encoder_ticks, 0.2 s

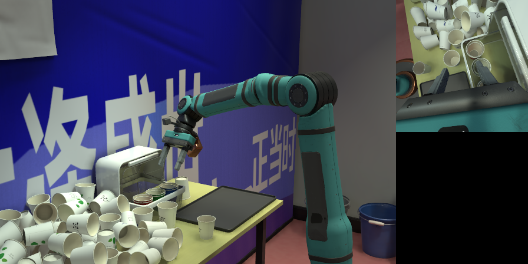R joints 24 5 102 34 82 69, 674 -142 920, 13 56 -82, 98 -21 1, 65. Camera -174 1451 1462, 41 -88 -23, -91 -42 0
2326,2110,3208,2439,2980,2837,65

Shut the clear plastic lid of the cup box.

2281,2118,3154,2278,3037,2727,65
